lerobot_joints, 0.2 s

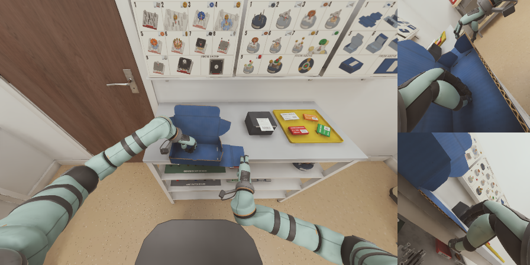R joints 11 39 -61 119 -29 -101 124, 395 -191 -1, 69 -20 -69, 66 -20 72, 45, tips 13 10 105, 18 68 106, 3 68 105. L joints 45 32 -43 95 90 -79 -6, 456 44 14, 1 0 -100, -19 98 0, 0, tips 13 -35 103, 17 -43 104, 3 -44 104. Torso joints 284. Base. Head 0 45. Camera 114 1 549, 65 0 -76, 0 -100 0
{"right_j1.pos": 11.4, "right_j2.pos": 39.3, "right_j3.pos": -61.4, "right_j4.pos": 119.5, "right_j5.pos": -28.8, "right_j6.pos": -101.1, "right_j7.pos": 124.2, "right_grip.pos": 56, "right_thumb_x.pos": 12.8, "right_thumb_y.pos": 10.4, "right_thumb_z.pos": 104.6, "right_index_x.pos": 17.6, "right_index_y.pos": 67.8, "right_index_z.pos": 105.5, "right_middle_x.pos": 3.2, "right_middle_y.pos": 68.1, "right_middle_z.pos": 105.2, "left_j1.pos": 44.8, "left_j2.pos": 32.1, "left_j3.pos": -43.2, "left_j4.pos": 94.7, "left_j5.pos": 90.1, "left_j6.pos": -79.1, "left_j7.pos": -6.2, "left_grip.pos": 0, "left_thumb_x.pos": 12.7, "left_thumb_y.pos": -34.6, "left_thumb_z.pos": 102.8, "left_index_x.pos": 17.5, "left_index_y.pos": -42.8, "left_index_z.pos": 103.8, "left_middle_x.pos": 3.3, "left_middle_y.pos": -43.8, "left_middle_z.pos": 104.1, "t1.pos": 284.3, "forward.pos": 0.0, "left.pos": 0.0, "turn_left.pos": 0.0, "pan.pos": 0.0, "tilt.pos": 44.7}

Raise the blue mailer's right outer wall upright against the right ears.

{"right_j1.pos": 13.4, "right_j2.pos": 38.3, "right_j3.pos": -60.0, "right_j4.pos": 116.8, "right_j5.pos": -28.0, "right_j6.pos": -99.7, "right_j7.pos": 123.4, "right_grip.pos": 56, "right_thumb_x.pos": 13.6, "right_thumb_y.pos": 9.8, "right_thumb_z.pos": 104.6, "right_index_x.pos": 17.8, "right_index_y.pos": 67.3, "right_index_z.pos": 105.4, "right_middle_x.pos": 3.3, "right_middle_y.pos": 67.7, "right_middle_z.pos": 105.1, "left_j1.pos": 44.3, "left_j2.pos": 31.7, "left_j3.pos": -43.3, "left_j4.pos": 93.8, "left_j5.pos": 89.6, "left_j6.pos": -78.5, "left_j7.pos": -7.3, "left_grip.pos": 0, "left_thumb_x.pos": 13.7, "left_thumb_y.pos": -40.1, "left_thumb_z.pos": 101.1, "left_index_x.pos": 17.3, "left_index_y.pos": -40.2, "left_index_z.pos": 102.8, "left_middle_x.pos": 3.4, "left_middle_y.pos": -43.8, "left_middle_z.pos": 104.2, "t1.pos": 283.9, "forward.pos": 0.0, "left.pos": 0.1, "turn_left.pos": 0.0, "pan.pos": 0.0, "tilt.pos": 44.7}
